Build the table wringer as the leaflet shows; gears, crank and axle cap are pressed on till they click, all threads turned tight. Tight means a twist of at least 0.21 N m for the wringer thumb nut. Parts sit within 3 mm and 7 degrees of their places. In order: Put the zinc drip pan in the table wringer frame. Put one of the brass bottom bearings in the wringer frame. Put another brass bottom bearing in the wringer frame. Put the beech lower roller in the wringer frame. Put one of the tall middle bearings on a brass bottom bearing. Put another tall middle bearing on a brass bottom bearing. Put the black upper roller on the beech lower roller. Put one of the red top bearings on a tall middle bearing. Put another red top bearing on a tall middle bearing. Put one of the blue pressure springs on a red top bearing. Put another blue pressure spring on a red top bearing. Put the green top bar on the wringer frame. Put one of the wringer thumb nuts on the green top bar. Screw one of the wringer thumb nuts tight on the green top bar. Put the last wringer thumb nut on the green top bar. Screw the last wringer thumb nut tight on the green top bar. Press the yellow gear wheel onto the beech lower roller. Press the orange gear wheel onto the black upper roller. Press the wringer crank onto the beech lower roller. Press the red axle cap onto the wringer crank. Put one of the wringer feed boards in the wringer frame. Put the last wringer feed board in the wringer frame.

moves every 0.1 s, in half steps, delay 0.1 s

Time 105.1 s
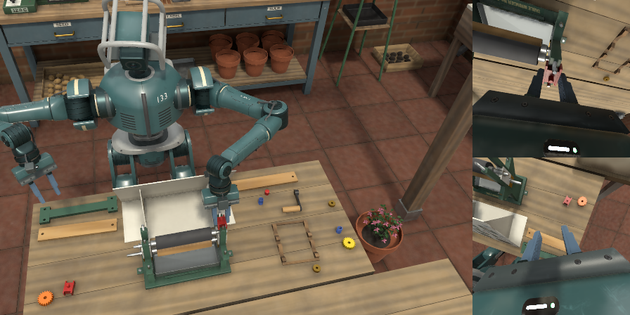C547 R370768451529591470428500431040e299745513 L502790448506597477597500524029e544736521

L502534500
L502542500
L502538500
L500530500
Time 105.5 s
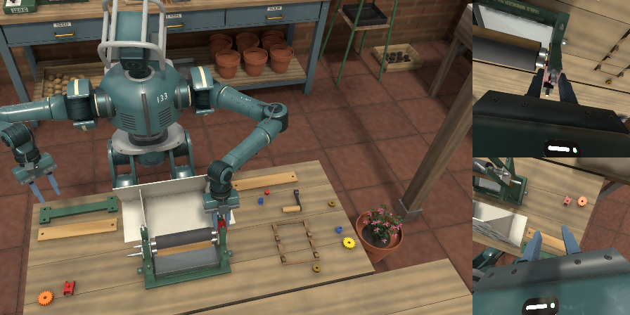C547 R370768451529591470428500431040e299745513 L502796448505597477597501524029e545739521

L500524500
L500512500
hold
hold
L500504500502500500510
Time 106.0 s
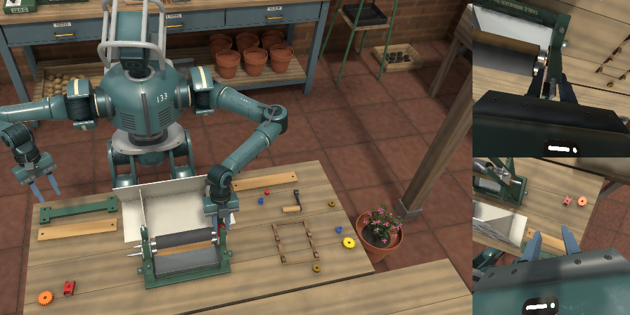C547 R370768451529591470428500431040e299745513 L502800448505597477597500524029e545741520

L500504500500500500508
L500502500500500500500
hold
R501510494502504500514 L500490500
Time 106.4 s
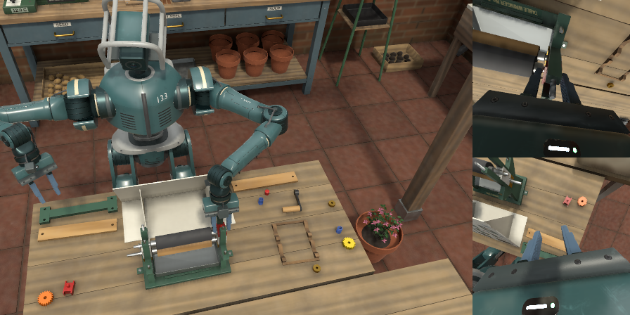C547 R370768451529591470428500431040e299745513 L502801448505597477597500524037e545741520

R504528482506508503500 L500472500e500484502
R505552468510516505500 L500450500e498470504
R509578453513524507500 L500436500
R509594443517530508500 L504430504500502500500
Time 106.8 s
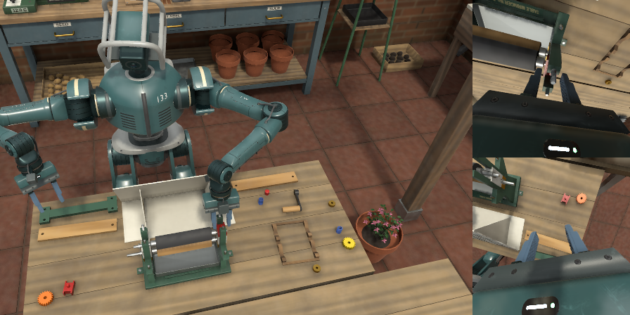C547 R370776446524593472422501437054e300744510 L502793448505597477597500524037e545738521

R512602437519532508500 L509428513498506500500
R510606435519534508500 L521438534496512500500
R512608433519536510500e551500425 L535450558492520501500
R512608433519536510500 L547462577490528501500
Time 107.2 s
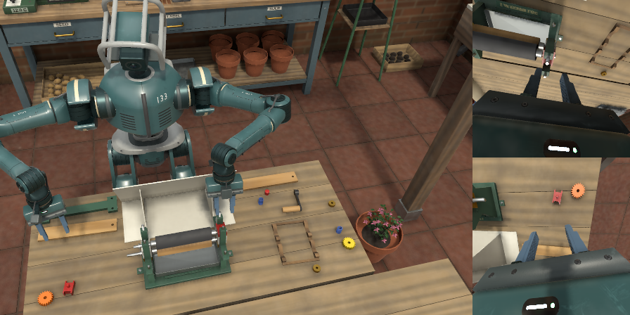C547 R373798433513597481410504457054e308744496 L505779453504597474598501518037e547733525

R514606433519536510500 L554470588488532501500
R512604437519534508500 L555474594488534501500
R512596441517530508500 L555474594486534501500
R509580453513526507500 L552476589488532499500
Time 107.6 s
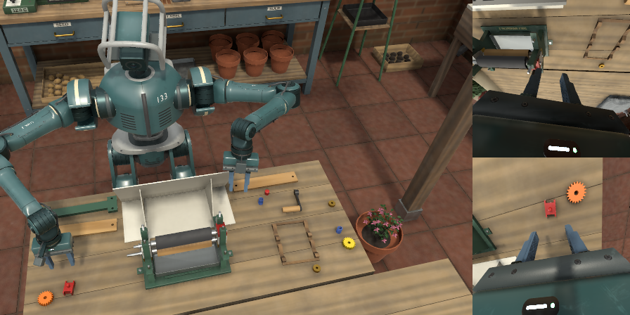C547 R376820420503600494402502481054e322747479 L516773472497594465600502495037e558736549

R507556465510520505500 L549480581490530499500
R504532478506512503500 L538482566492524499500
R503514490 L527488549494518501500
L515492530496510500500
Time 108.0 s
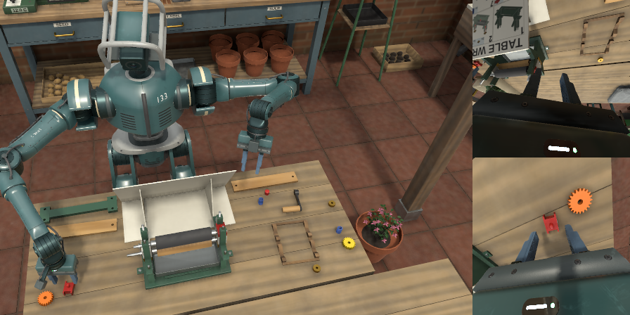C547 R377831413500600501400500493054e334753471 L526769487490591459597500476037e560743573

R500500500 L507498513500504500500
hold
hold
hold
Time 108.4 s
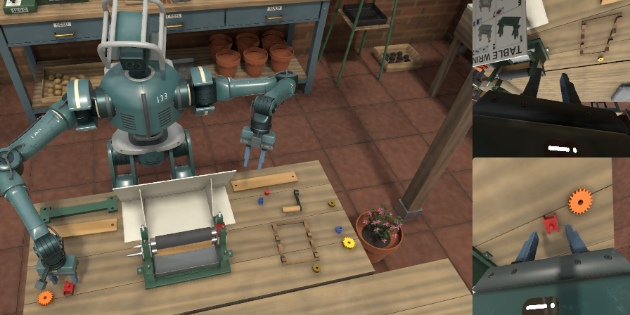C547 R377831413500600500400500493054e334753471 L527768490488591459596500473037e560745578

R500516500
R498534500
R498540500 L500500498
R500534500
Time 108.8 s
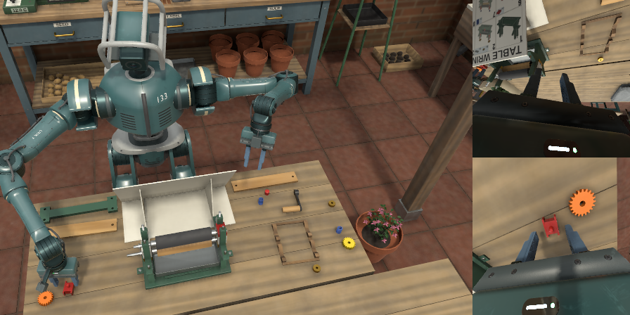C547 R377835413500600500400500493054e335755471 L527768490488591459596500473037e560745578

R500530500498500500500
R500528500
R500516500
hold
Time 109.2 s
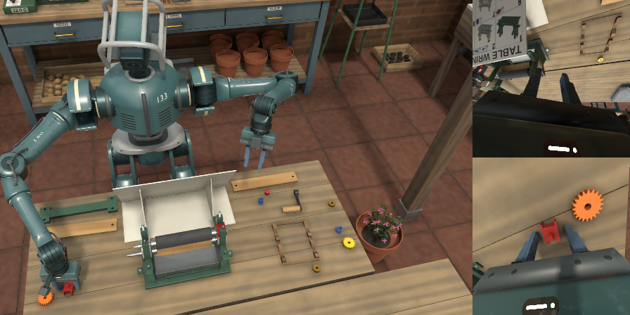C547 R377842413500600500400500493054e336758471 L527768490488591459596500473037e560745578

R500500500
R500500500500500500460
R500500500500500500460
R500500500500500500460
R500500500500500500460
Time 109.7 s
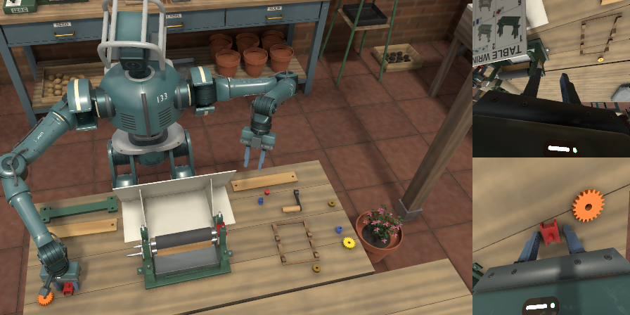C547 R377842413500600500400500493043e336758471 L527768490488591459596500473037e560745578

R500500500500500500466
hold
hold
hold
R500480500
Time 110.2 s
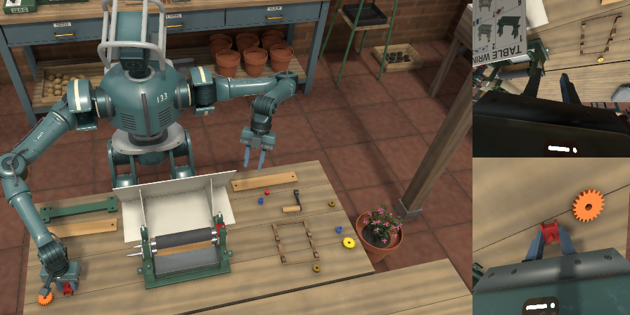C547 R377842413500600500400500493029e336758471 L527768490488591459596500473037e560745578

R502458500
R514430503500498500500e490462503
R531414511e496456498
R555408517500496500500e507454493
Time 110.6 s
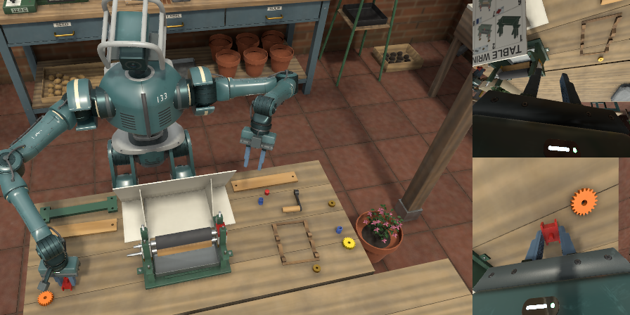C547 R379831414500600500400500493029e335755471 L527768490488591459596500473037e560745578

R574416523500494500500
R586420526500492500500
R588424528502492500500
R590424529502492500500
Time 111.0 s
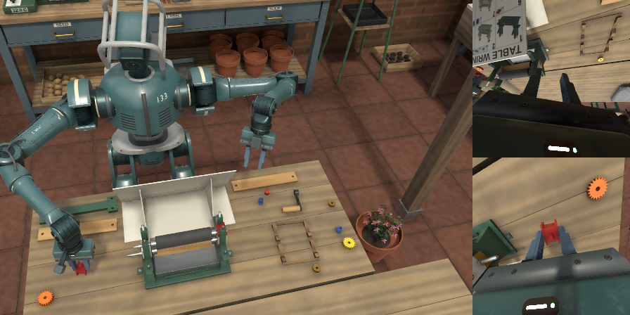C547 R394814419500600499401499488029e338746469 L527768490488591459596500473037e560745577

R590424529500492500500
R590424529500494500500
R589424531500494500500
R590424529500492500500
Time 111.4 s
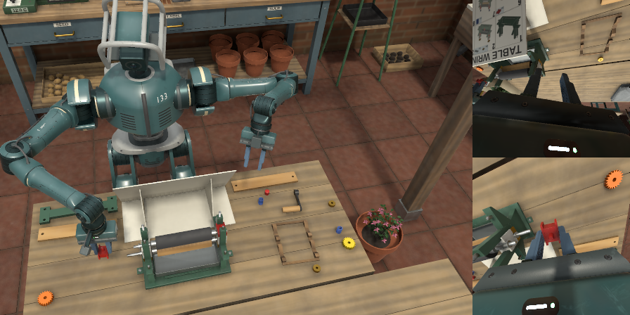C547 R413798425499600500401499483029e348739466 L527768490488591459596500473037e560745577

R590424529500492498500
R588426528500492498500
R586434528500494500500
R574468523500494500500
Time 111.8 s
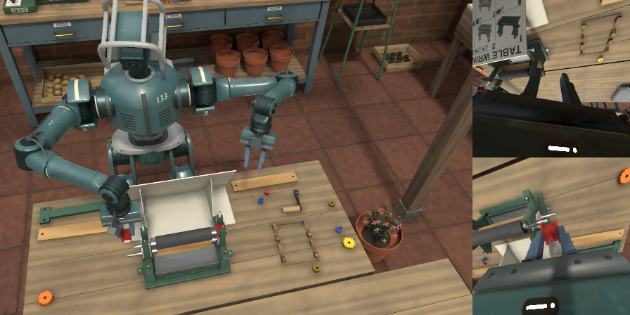C547 R432782431500600500403500477029e361732464 L527768490488591459596500473037e560745577

R557506517
R531532509500498500500
R510536503
R500524502
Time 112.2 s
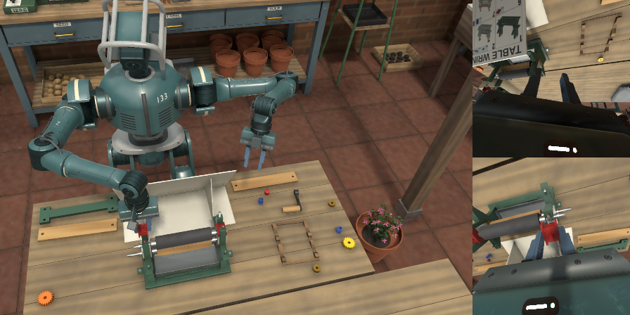C547 R442784434499600500403499475029e372731463 L527768490488591459596500473037e560745577

hold
R500500500
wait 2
R500504500498498500500
R500508498e496496502
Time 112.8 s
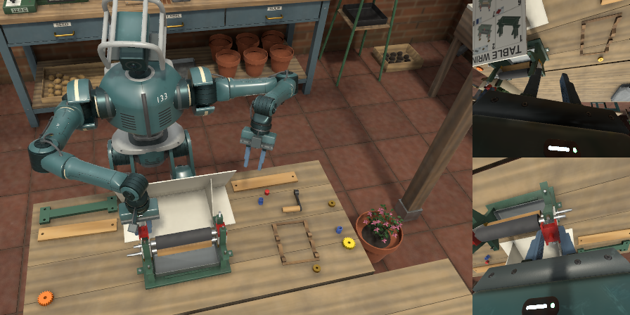C547 R442786434499600500403499475029e372733463 L527768490488591459596500473037e560745577

R500512498496500498500
R500510498
R500512500
R500510500
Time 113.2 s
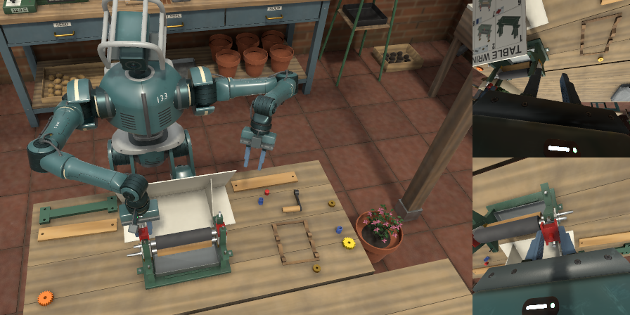C547 R442788434501600497403500475029e371733463 L527768490488591459596500473037e560745578

R500510500
R500510500
hold
R500502500
